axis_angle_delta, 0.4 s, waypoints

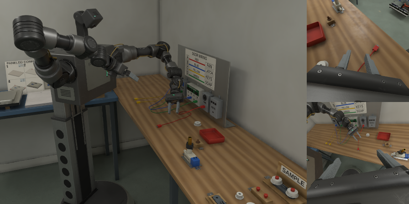R 375 -85 1209, 22 76 -61, 95 -31 -5, 110. L 478 265 903, 20 -72 -66, -97 -7 -21, 42. Base. Camera 1073 -1231 1568, -41 84 -35, 90 43 -2

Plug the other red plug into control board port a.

right position: 0.0 0.0 0.0
left position: -3.8 -3.2 -2.7; rotation: 0.15 0.35 -0.92 29.1
base: 0.0 0.0 0.0
